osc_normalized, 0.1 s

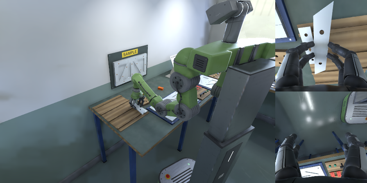R 150 -601 129, 0 0 -100, 0 100 0, 126, tips 18 -74 147, 18 74 147, -18 74 147, -18 -74 147. L 475 266 71, 0 1 -100, -14 99 1, 33, tips 18 24 146, 18 -24 146, -18 -25 146, -18 24 146. Base. Camera -414 728 809, 76 -40 -51, -47 -88 0

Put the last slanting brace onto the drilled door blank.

[0.000, 0.000, 0.000, 0.000, 0.000, 0.000, -1.00, 0.000, 0.000, 0.000, 0.000, 0.000, 0.000, 0.000, 0.000, 0.000, 0.000, 0.000, 0.000, -0.013, -0.141, 0.002, -0.001, 0.003, -0.063, 0.72, 0.000, 0.000, 0.000, 0.000, 0.000, 0.000, 0.000, 0.000, 0.000, 0.000, 0.000, 0.000, 0.000, 0.000, 0.000]
